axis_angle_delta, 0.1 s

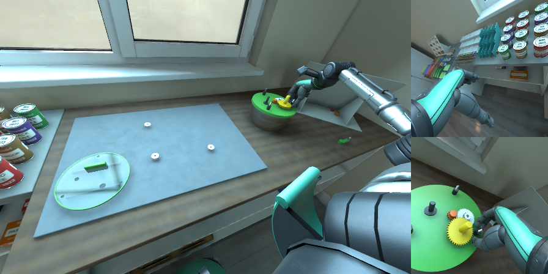R 409 -770 133, 2 -3 -100, 77 -64 4, 24, tips 15 27 125, 24 66 126, 7 66 125, -10 40 66, -21 39 59. L 389 428 212, 0 0 -100, -86 -51 0, 96, tips 15 12 123, 21 -106 124, 4 -106 125, -13 -107 122, -28 -104 102. Base. Head -35 34. Camera 160 -51 451, 55 -48 -69, -57 -82 12

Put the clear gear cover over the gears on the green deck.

right position: 0.0 0.0 0.0; thumb: 0.0 0.0 0.0; index: 0.0 0.0 0.0; middle: 0.0 0.0 0.1; ring: 0.0 0.0 -0.1; little: 0.0 0.0 0.0
left position: 0.0 0.0 0.0
base: 0.0 0.0 0.0
head: 0.6 0.5
